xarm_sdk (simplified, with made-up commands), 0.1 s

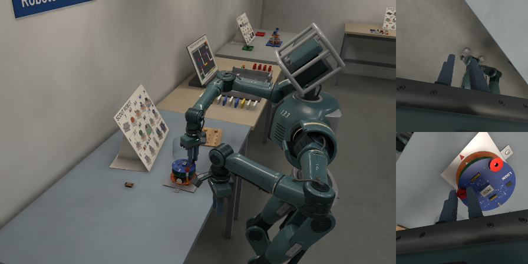R 472 -22 952, -1 2 -100, 72 69 1, 18. L 357 380 1023, 0 0 -100, 30 -95 0, 27. Base. Camera 379 1327 1819, 5 -88 -48, -100 -7 4
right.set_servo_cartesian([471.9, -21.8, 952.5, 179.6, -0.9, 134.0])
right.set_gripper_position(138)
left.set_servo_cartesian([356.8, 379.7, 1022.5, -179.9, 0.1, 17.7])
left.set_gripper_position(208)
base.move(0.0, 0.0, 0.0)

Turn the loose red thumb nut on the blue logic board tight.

right.set_servo_cartesian([472.7, -22.3, 951.6, 180.7, -1.2, 106.6])
right.set_gripper_position(0)
left.set_servo_cartesian([357.2, 379.7, 1022.6, -179.9, 0.1, 17.7])
base.move(0.1, -0.1, 0.0)
